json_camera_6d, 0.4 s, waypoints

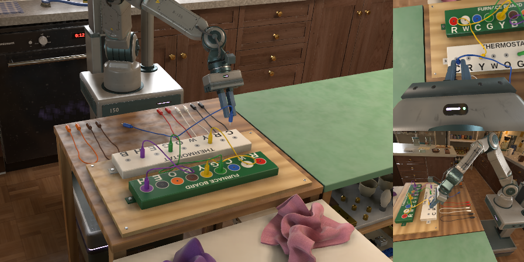R 99 -53 1462, 21 98 -4, -90 17 -41, 11. Base. Camera 770, 5 -87 -49
{"arm": {"position": [0.099, -0.053, 1.462], "rotation": [0.392, -0.123, -0.912, -0.896, 0.173, -0.409], "gripper": 0.011}, "base": [0.000, 0.000, 0.000]}

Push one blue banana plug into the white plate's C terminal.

{"arm": {"position": [0.114, -0.025, 1.464], "rotation": [0.390, -0.125, -0.912, -0.897, 0.172, -0.407], "gripper": 0.000}, "base": [0.000, 0.000, 0.000]}
